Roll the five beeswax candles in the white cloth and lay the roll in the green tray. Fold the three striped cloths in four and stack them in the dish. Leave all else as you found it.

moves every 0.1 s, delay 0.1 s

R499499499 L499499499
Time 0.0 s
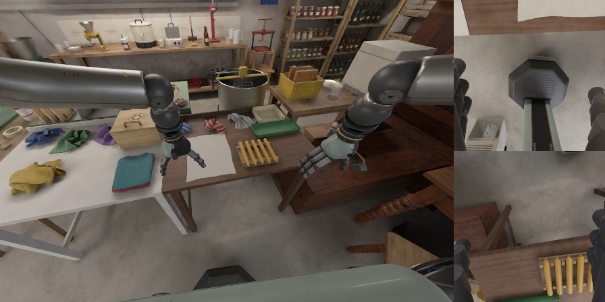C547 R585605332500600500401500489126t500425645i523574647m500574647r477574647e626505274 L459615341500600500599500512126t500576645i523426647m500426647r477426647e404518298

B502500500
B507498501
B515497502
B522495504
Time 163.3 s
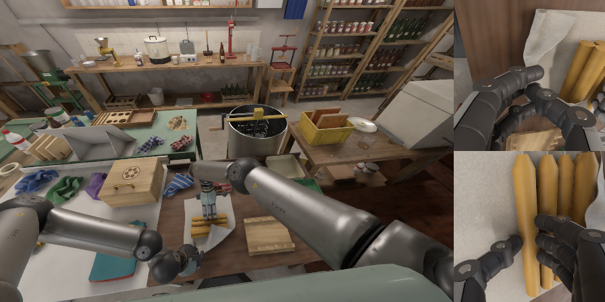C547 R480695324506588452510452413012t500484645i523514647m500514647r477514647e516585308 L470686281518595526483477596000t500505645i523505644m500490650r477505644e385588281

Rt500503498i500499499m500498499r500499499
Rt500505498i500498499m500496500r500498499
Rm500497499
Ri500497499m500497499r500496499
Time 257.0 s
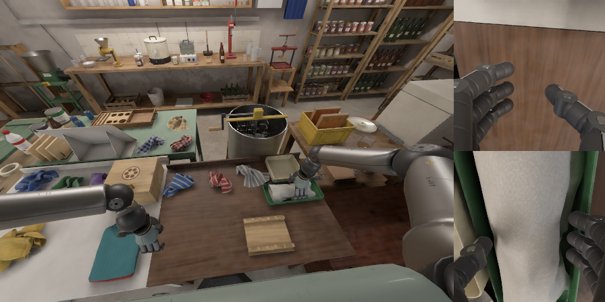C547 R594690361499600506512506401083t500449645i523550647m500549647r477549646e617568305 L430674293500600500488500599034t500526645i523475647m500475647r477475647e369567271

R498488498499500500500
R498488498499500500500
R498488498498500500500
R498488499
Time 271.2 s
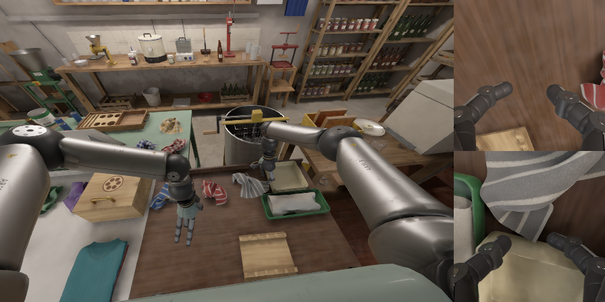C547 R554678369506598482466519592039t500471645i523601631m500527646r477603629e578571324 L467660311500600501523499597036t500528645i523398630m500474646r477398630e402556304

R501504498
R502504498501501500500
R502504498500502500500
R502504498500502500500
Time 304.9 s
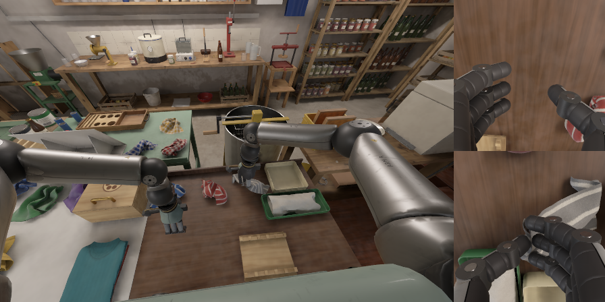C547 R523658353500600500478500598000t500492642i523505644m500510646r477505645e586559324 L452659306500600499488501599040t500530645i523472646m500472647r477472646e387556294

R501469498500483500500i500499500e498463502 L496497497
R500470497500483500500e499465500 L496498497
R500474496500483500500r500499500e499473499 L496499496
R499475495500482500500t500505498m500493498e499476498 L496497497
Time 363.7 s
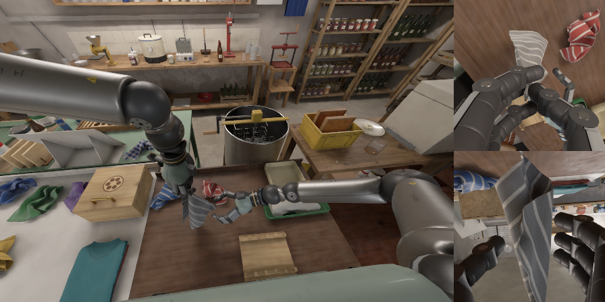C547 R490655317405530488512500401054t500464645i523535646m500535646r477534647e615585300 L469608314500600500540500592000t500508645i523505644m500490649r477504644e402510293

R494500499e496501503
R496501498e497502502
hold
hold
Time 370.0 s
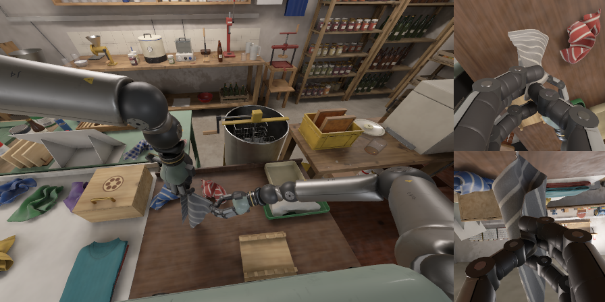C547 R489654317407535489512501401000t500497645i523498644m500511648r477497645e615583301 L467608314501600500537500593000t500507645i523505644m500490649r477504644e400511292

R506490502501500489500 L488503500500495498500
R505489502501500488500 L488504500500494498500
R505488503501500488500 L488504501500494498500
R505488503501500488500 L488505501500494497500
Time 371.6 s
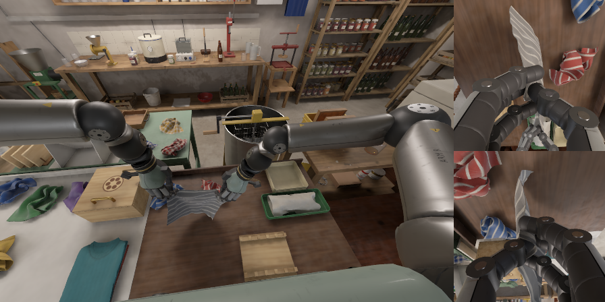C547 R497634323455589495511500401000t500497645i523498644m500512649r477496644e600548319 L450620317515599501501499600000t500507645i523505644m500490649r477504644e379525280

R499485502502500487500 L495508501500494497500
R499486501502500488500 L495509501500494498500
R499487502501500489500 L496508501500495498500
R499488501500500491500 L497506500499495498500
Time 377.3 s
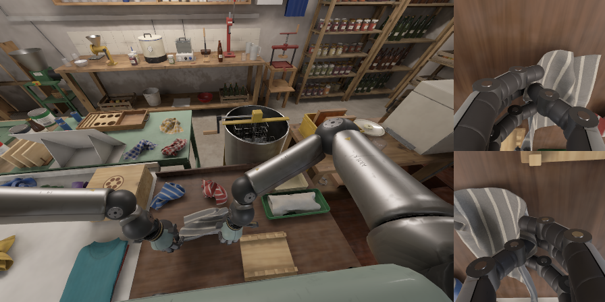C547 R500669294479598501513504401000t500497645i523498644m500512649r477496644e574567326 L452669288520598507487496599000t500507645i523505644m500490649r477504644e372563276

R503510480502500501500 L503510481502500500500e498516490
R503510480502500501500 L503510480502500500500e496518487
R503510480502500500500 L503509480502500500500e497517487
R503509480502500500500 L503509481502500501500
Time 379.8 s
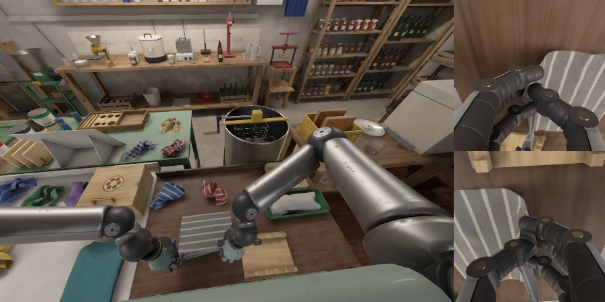C547 R501671284480598495512497401000t500497645i523498644m500512649r477496644e572570326 L453671278521598499488503599000t500507645i523505644m500490649r477504644e370570271

R499492515494500500500 L499492516495500500500
R499493516495500500500 L499493516494500500500
R499494515495500499500 L499494516494500500500
R499495516494500499500 L499495516494501499500
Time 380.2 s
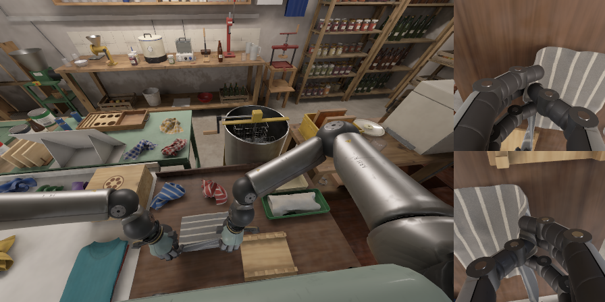C547 R500668290481597487512489401000t500497645i523498644m500512649r477496644e576566326 L452668285521597491488512599000t500507645i523505644m500489649r477504644e372567275

R498496517494500500500 L499496516495500499500
R499498517495500500500 L499498517495500500500
R499500517495500499500e500495501 L499500516494500500500
R499502516495500499500e498497501 L499502516494500499500
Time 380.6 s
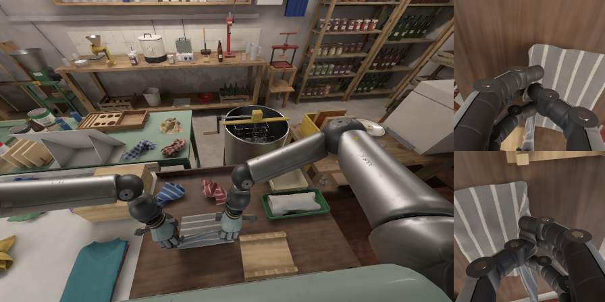C547 R499667298482596478512480403000t500497645i523498644m500512649r477496644e577564326 L451667292523596482488521597000t500507645i523505644m500489649r477504644e374565279

R498503516495500500500e496498501 L499504516495500499500
R499504516495500500500e495500501 L499505516496500500500
R499505516495500499500 L499505515496500500500
R499506515495500499500 L499505515495500500500
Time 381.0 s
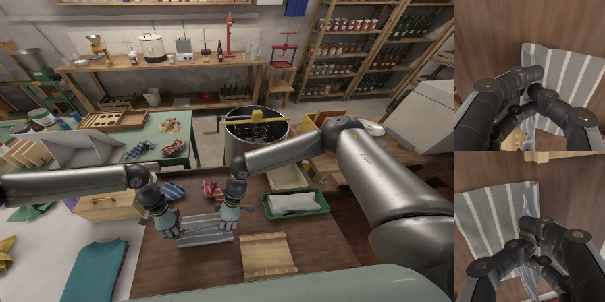C547 R498669305483594470512472405000t500497645i523498644m500512649r477496644e575564326 L450669300524594476488528595000t500507645i523505644m500489649r477504644e378566284

R499507515496500500500 L499506515495500500500
R500508515496500500500 L499508514496500499500
R500509514496500500500 L499509513497500499500
R499510512497500499500 L499510512497500500500
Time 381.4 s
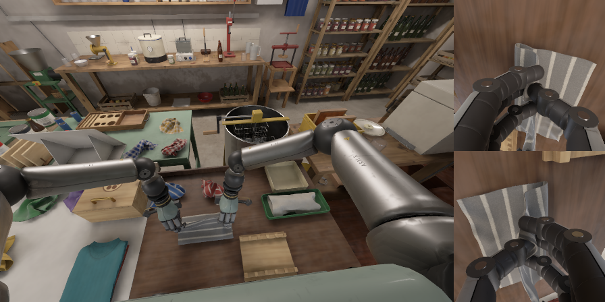C547 R498673312483592464512465407000t500497645i523498644m500512649r477496644e572566326 L450673306525592469489534593000t500507645i523505644m500489649r477504644e383568288

R499511511497500499500 L499511512497500500500
R499512512497500500500 L499512511497500500500e516504513
R500512511498500500500 L499512510497500500500
R500512510498500500500 L500512511498500500500
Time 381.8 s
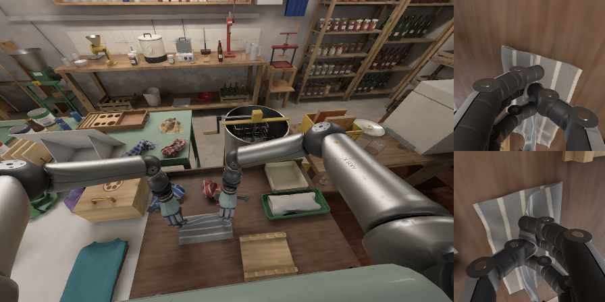C547 R497678317484590460511461409000t500497645i523498644m500512649r477496644e567569326 L449678312525590464489539591000t500507645i523505644m500489649r477504644e389570293

R500511509498500500500 L500511508498500500500
R500509508 L500509507498500500500
R500507505499500500500 L500507506
R500504503 L500504504
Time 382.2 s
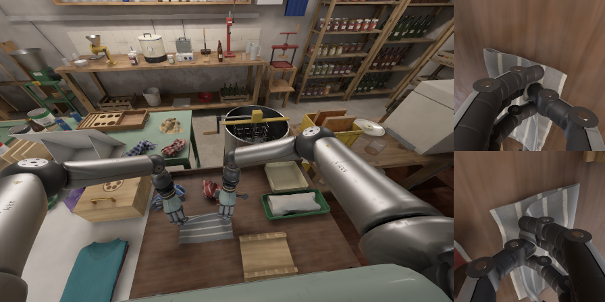C547 R496683321484589457511458410000t500497645i523498644m500512649r477496644e563572326 L448683315525589462489542590000t500507645i523505644m500489649r477504644e394573296

R500502501 L500502501500500500500
hold
R501499499
hold
L501499499
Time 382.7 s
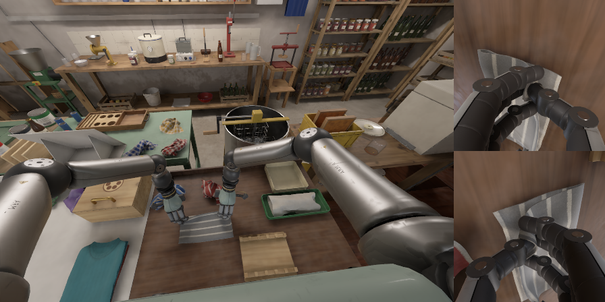C547 R496683321484589457511458410000t500497645i523498644m500512649r477496644e562573326 L448684316525589462489542590000t500507645i523505644m500489649r477504644e395573296

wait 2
R500501500 L501501499
R500502501499501499500 L501502500
R501504501 L500503500499500500500
R501504501 L500503500
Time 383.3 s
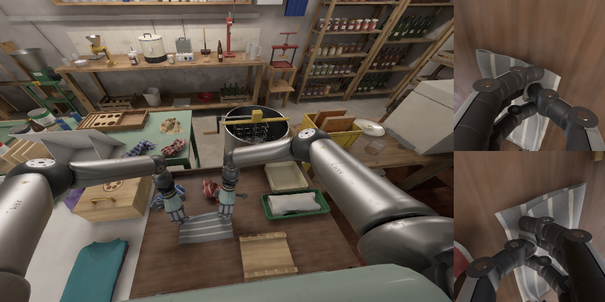C547 R496685322484588456510457410000t500497645i523498644m500512649r477496644e561574325 L448685316525589461489543590000t500507645i523505644m500489649r477504644e396574297

R501503500 L500503500
hold
hold
R500500499
hold
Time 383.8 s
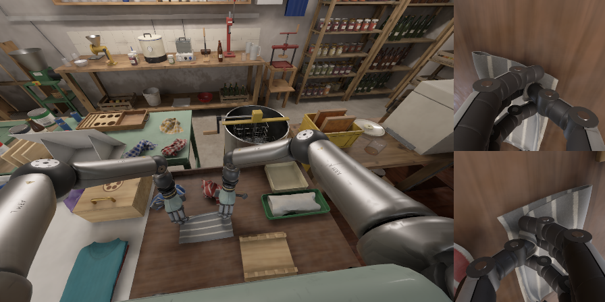C547 R496686322484588456510457410000t500497645i523498644m500512649r477496644e560574325 L448686316525588461489543590000t500507645i523505644m500489649r477504644e396575297

hold
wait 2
Rt500508495i500502501m500490496r500502500 Lt500492496i500497501m500511496r500497501
Rt500496498i500511502m500498497r500512502 Lt500502498i500487502m500502497r500487502
Rt500483500i500515502m500508498r500520502 Lt500514500i500476503m500491498r500479503
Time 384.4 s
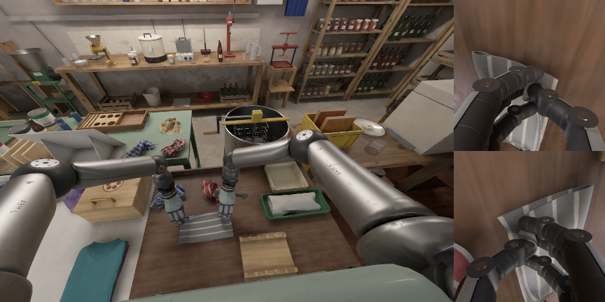C547 R496686322484588456510457410000t500497645i523500645m500512648r477499645e560574325 L448686316525588461489543590000t500507645i523503645m500489649r477501644e396575297

R501499499t500481500i500520502m500511498r500524502 Lt500517500i500480501m500488498r500476502
Rt500479500i500516501m500512499 Lt500517501i500485500m500487499r500482501
Rt500487500i500512501m500507500 Lt500510500i500489500
Rt500493500 Lm500497500
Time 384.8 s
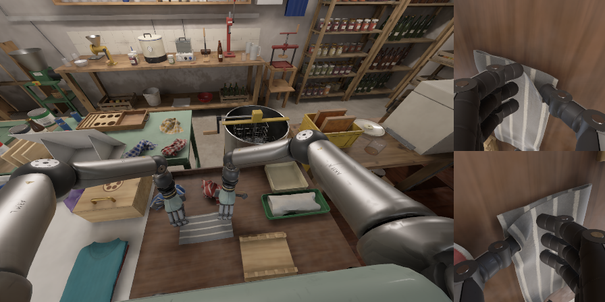C547 R496686322484588456510457410027t500478644i523520647m500523646r477521647e560574325 L448686316525588461489543590028t500523645i523482646m500478646r477479646e396575297

Ri500503500r500502500
hold
Rt500497501
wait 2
R501499500t500493501i500503500m500503500r500503500 L500499501t500503500i500497500m500497500r500497500
R500498503t500492501 L500498503
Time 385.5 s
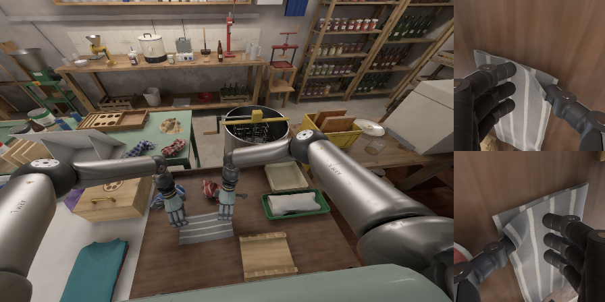C547 R496685322484589456510457410029t500476644i523523647m500523647r477523647e560574325 L448686316525588461489543590030t500525645i523477646m500477647r477477646e396575297

R500497505t500492501i500503500 L500496505501500500500i500497500
R500496506501499500500 L500495507
R500493507502499500500 L499492507502500500500
R500490506503500501500t500499500 L499490506503500500500
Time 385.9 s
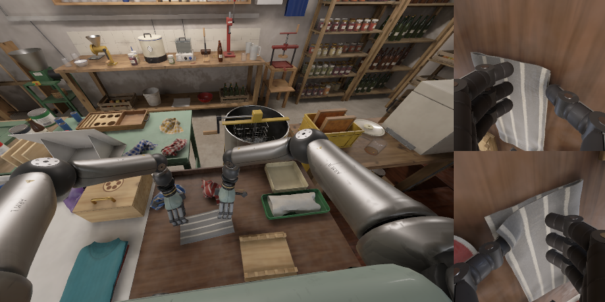C547 R496684325485589457511458410039t500470645i523526647m500526647r477526647e559573326 L448684319526589462489542590035t500527645i523474647m500474647r477474646e396573298

R500488505504500501500t500502500 L500488505504500501500
R500487503504500500500t500503500 L501487504505500501500
R500486501505500500500 L500486502505500500500
R501486500506500501500 L500486500506500500500
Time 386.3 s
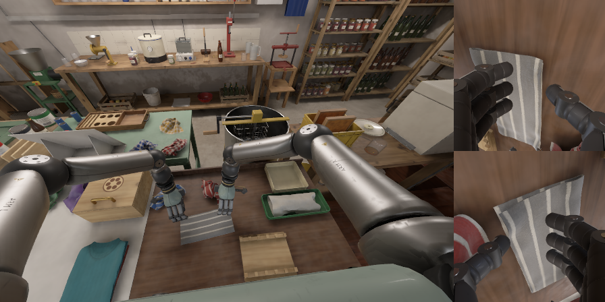C547 R495679328484591462511464408038t500470645i523526647m500526647r477526647e563568326 L447679322525591468489536593036t500528645i523474647m500474647r477474646e392570296

R501487499507500501500 L500486499507500501500
R501487498507500501500 L501486498507500501500
R500487498506500501500 L501487498507500501500
R500489498506500501500 L501489498506500501500
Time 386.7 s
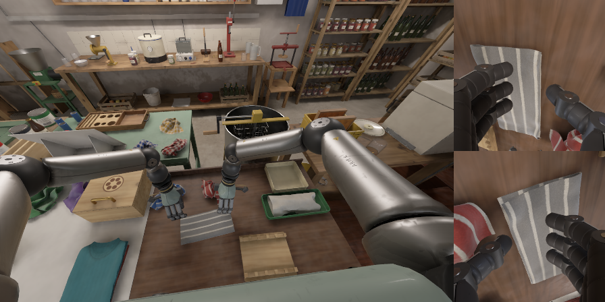C547 R496674328483594472512473404037t500472645i523526647m500526647r477526647e568564327 L447674322524594477488526596036t500528645i523474647m500474647r477474646e386566292

R500492498504500501500 L501492499504500500500
R501494499503500501500 L501494499503500500500
hold
hold
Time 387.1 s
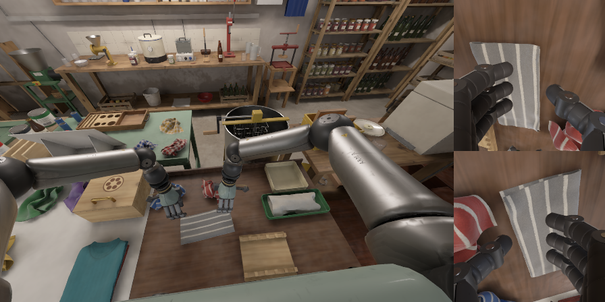C547 R496671328482596478512480403037t500472645i523526647m500526647r477526647e571562327 L447671322523596483488520597036t500528645i523474647m500474647r477474646e384564290

hold
R504498498500502499500i500501500m500501500r500501500 L503499499500502500500t500501500i500499500m500499500r500499500
R507497498500505499500 L507499498501505500500
R511496499500508498500 L512499498502509501500
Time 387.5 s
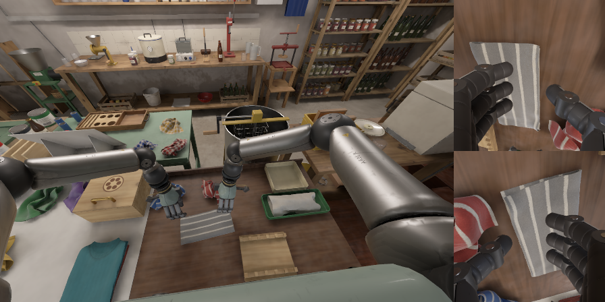C547 R497670327482596478510479403037t500472645i523526647m500526647r477526647e572562327 L448671322523596482491520597036t500528645i523474647m500474647r477474647e385564291

R516496498500511498500 L516500498503512501500
R519494498501513498500e517495498 L519500497503514500500
R521494497501515497500 L521499497504516500500e518496515
R521493497501515496500 L522499497504517501500
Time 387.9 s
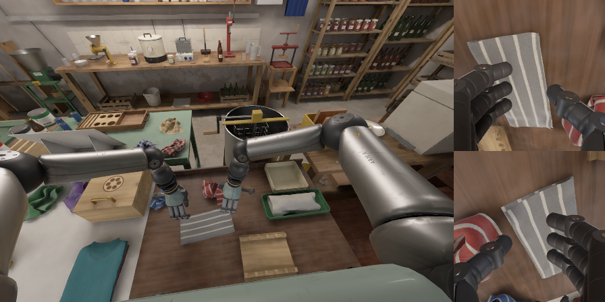C547 R503668327482597482492480402038t500472645i523527647m500527647r477527647e580560325 L455671321519597482509516598037t500528645i523473647m500473647r477474647e391563296

R520493497500515496500 L522499497504516501500
R520493498500515497500 L521499497504516500500
R520494498501515497500 L521499498504516500500
R521494498501515496500 L521500497503516501500
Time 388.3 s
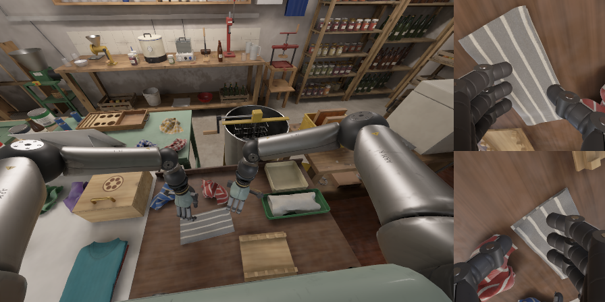C547 R512666327483598487468482407038t500472645i523527647m500527647r477527647e589559323 L464670321514598484534510594037t500528645i523473647m500473647r477474647e400562302

R521494498500515496500 L521500497503516501500
R520493498500515497500 L521500497504517500500
R519493498501515497500 L520500497504517500500
R519493497501515496500 L521500496504516500500
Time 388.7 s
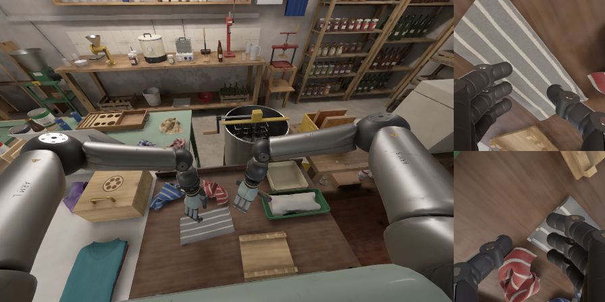C547 R521663327486599491446485417038t500472645i523527647m500527647r477527647e597558320 L473671320509599486557506582037t500528645i523473647m500473647r477474647e409562307

R520494497501515496500 L521499497504516501500
R520494498500515496500 L520499497504517501500
R520494498500515497500 L521499497504517500500
R520493498501515497500e512495493 L520500497504516500500
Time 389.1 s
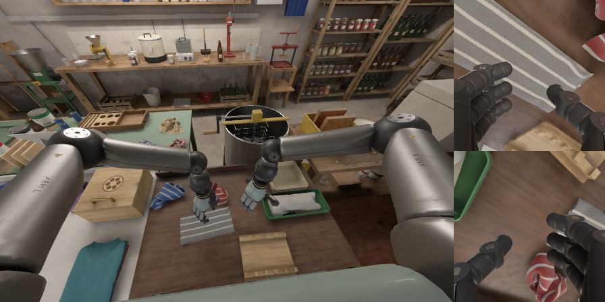C547 R530661327490599495428489432038t500472645i523527647m500527647r477527647e604556316 L483671319505599490576503565037t500528645i523473647m500473647r477474647e419561311

R519493497501515496500e511493494 L520500497504516501500
R519493498500515496500e510494494 L520500497503516501500
R519494498500515496500 L520500497503516500500
R519494498501515496500 L520501497504516500500
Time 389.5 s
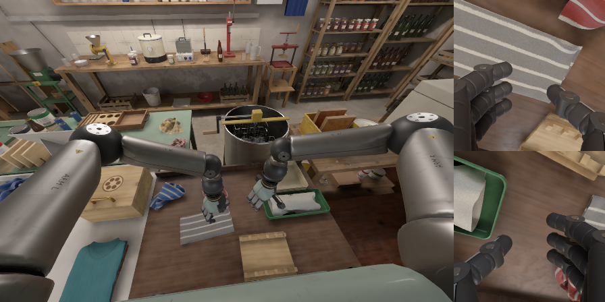C547 R539658326494600497413493450038t500472645i523527647m500527647r477527647e609554313 L492671319502600495589501545037t500528645i523473647m500473647r477474647e430560313

R519493498501515496500 L519503496504516500500
R516494498501513497500 L514509497503512500500
R514495498500512497500 L509515498502508500500
R510496499500509498500 L505516498501505500500
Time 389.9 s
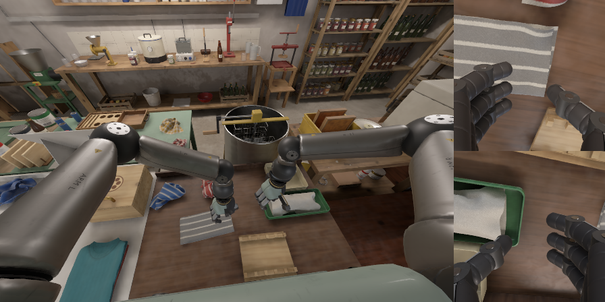C547 R547656326498600500405498470038t500472645i523527647m500527647r477527647e613553310 L499675318500600499597500525037t500528645i523473647m500473647r477474647e438562314

R506497499500506498500 L500511499
R503498499 L499506498
hold
hold
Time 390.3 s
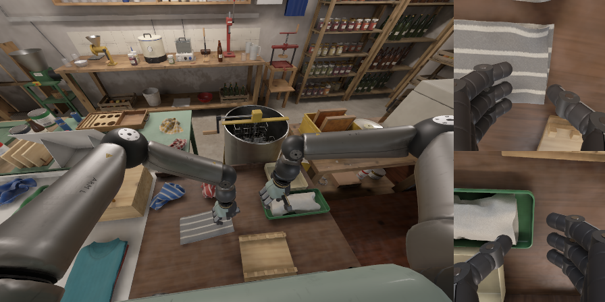C547 R550655326500600499402500478038t500472645i523527647m500527647r477527647e614553309 L500679318500600500598500522037t500528645i523473647m500473647r477474647e440565314

hold
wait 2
R498499499 L498499500
R497499499
L498499499
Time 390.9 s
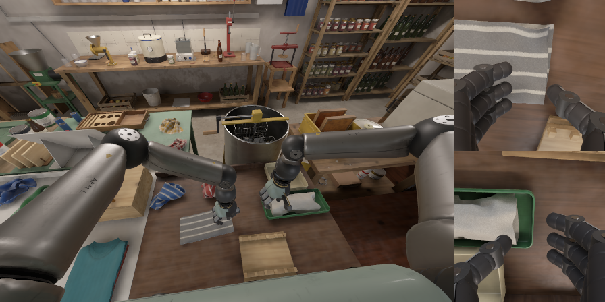C547 R550655326500600499403500478038t500472645i523527647m500527647r477527647e613553310 L500679318500600500597500522037t500528645i523473647m500473647r477474647e439565314

hold
hold
L500501499
L501502499
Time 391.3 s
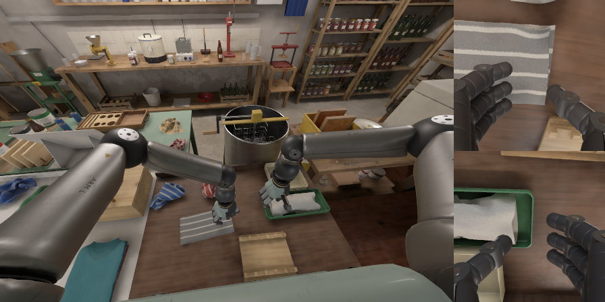C547 R550655326501600499403500478038t500472645i523527647m500527647r477527647e613553310 L500679318500600500597500522037t500528645i523473647m500473647r477474647e439565314

L501504500
L501505500500500499500
L502507500
L502508500
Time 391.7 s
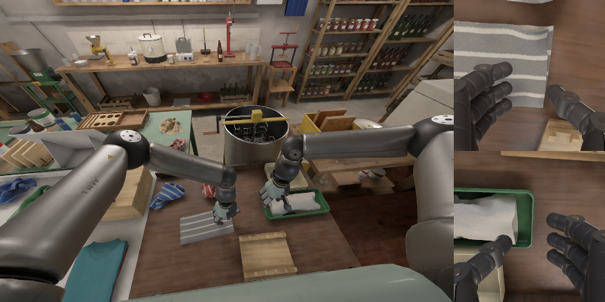C547 R550655326500600499403500478038t500472645i523527647m500527647r477527647e613553310 L500681318501600500597499522037t500528645i523473647m500473647r477474647e440567313

L502508499
L501508499501500500500
L500507500
L499506499
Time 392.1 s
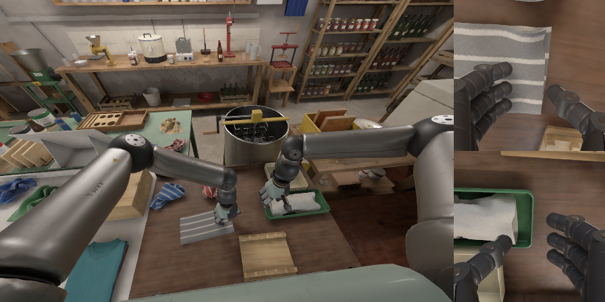C547 R550655326500600499403500478038t500472645i523527647m500527647r477527647e613553310 L501685319501600500597499522037t500528645i523473647m500473647r477474647e442569313

L499505498
L499503499e503500500
L500501499
hold
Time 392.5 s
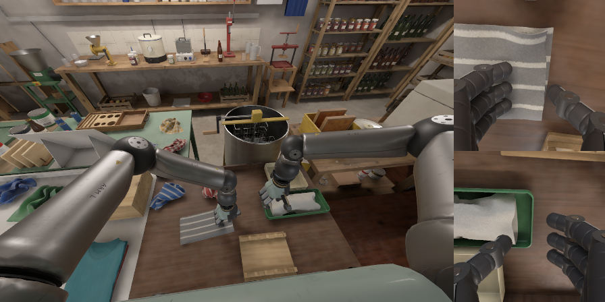C547 R550655326501600499403500478038t500472645i523527647m500527647r477527647e613553310 L501687319501600500597499522037t500528645i523473647m500473647r477474647e443570313

hold
hold
hold
L499501499
L499502499
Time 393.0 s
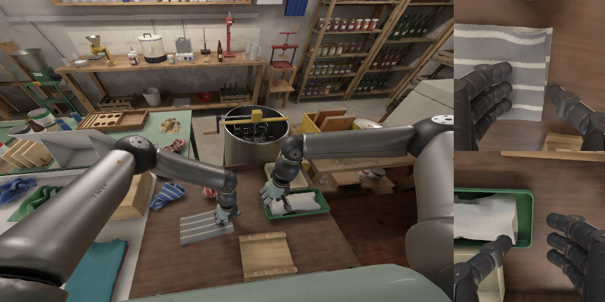C547 R550655326500600499403500478038t500472645i523527647m500527647r477527647e613553310 L502688319501600500597499522037t500528645i523473647m500473647r477474647e443570313

L499502499
L499502499
L499503499
hold
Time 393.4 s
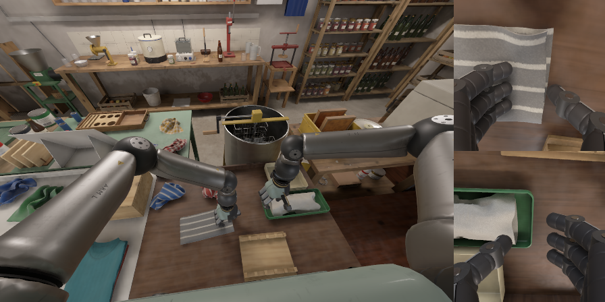C547 R550655326500600499403500478038t500472645i523527647m500527647r477527647e613553310 L502688319501600501597499522037t500528645i523474646m500474646r477474646e443570313

R499499499
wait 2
Li500499501r500499501
Lm500499501
hold
L499502499
Lr500498501
Li500500501m500501500r500501500
L498502499t500496500i500502500m500502500r500502500
L497502499t500499500i500501500
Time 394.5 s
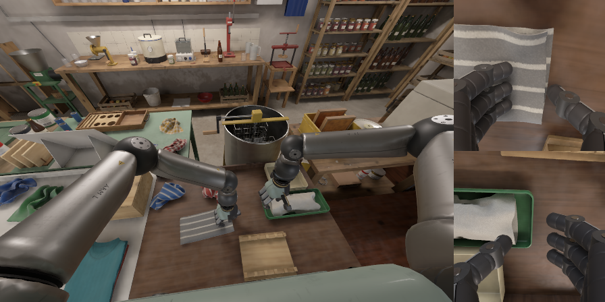C547 R550655326500600499403500478038t500472645i523527647m500527647r477527647e613553310 L501688319500600500597500522037t500528645i523474647m500474647r477474647e443570313

L497502499m500501500r500501500
L497501499t500497500i500502500m500502500r500502500
L497501499t500499500i500501500m500501500r500501500
L497501499t500496500i500504500m500504500r500504500
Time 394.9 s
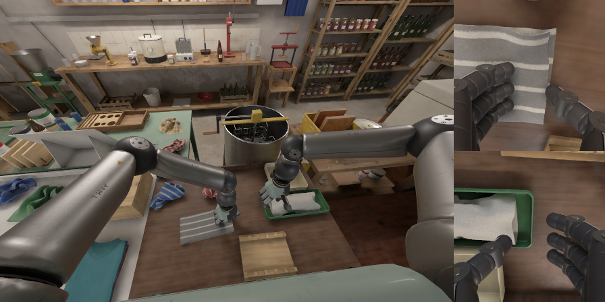C547 R550655326500600499403500478038t500472645i523527647m500527647r477527647e613553310 L501688319500600500597499522032t500526645i523476646m500476646r477477646e443570313

L497501499t500498500i500500501m500501500r500501500
L497502499t500494499i500502500m500502500r500502500
L497502499t500490497i500504499m500504499r500504499
L497502499t500490497i500505499m500505499r500505499
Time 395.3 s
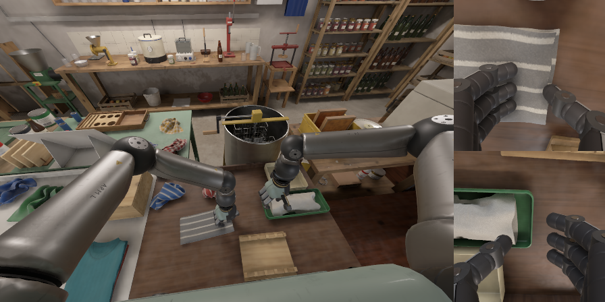C547 R550655326500600499403500478038t500472645i523527647m500527647r477527647e613553310 L500688319501600500597499522026t500523644i523479646m500479646r477479646e442570313

L497501499
L498501498t500495499i500503500m500504500r500504500
L498502498t500496499i500503500
Li500503500m500503500r500503500
